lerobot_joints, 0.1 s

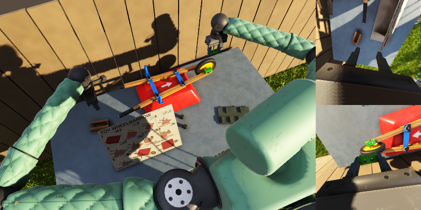R joints 64 50 -64 106 -104 100 52, 764 -272 315, -1 0 -100, 1 100 0, 49. L joints 93 76 -92 120 91 -90 -45, 631 441 402, 0 0 -100, -100 -2 0, 50. Torso joints 793. Base. Camera -5 283 1303, 49 -11 -87, -35 -93 -8
{"right_j1.pos": 64.0, "right_j2.pos": 49.8, "right_j3.pos": -63.7, "right_j4.pos": 105.5, "right_j5.pos": -104.4, "right_j6.pos": 99.5, "right_j7.pos": 51.5, "right_grip.pos": 44, "left_j1.pos": 92.7, "left_j2.pos": 76.2, "left_j3.pos": -91.5, "left_j4.pos": 120.1, "left_j5.pos": 90.9, "left_j6.pos": -90.4, "left_j7.pos": -44.8, "left_grip.pos": 45, "t1.pos": 793.1, "forward.pos": 0.0, "left.pos": 0.0, "turn_left.pos": 0.0}

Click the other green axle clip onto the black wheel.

{"right_j1.pos": 65.0, "right_j2.pos": 45.5, "right_j3.pos": -64.4, "right_j4.pos": 98.5, "right_j5.pos": -106.4, "right_j6.pos": 98.8, "right_j7.pos": 51.3, "right_grip.pos": 36, "left_j1.pos": 92.7, "left_j2.pos": 76.2, "left_j3.pos": -91.5, "left_j4.pos": 120.1, "left_j5.pos": 90.9, "left_j6.pos": -90.4, "left_j7.pos": -44.7, "left_grip.pos": 45, "t1.pos": 792.8, "forward.pos": 0.0, "left.pos": 0.0, "turn_left.pos": 0.0}
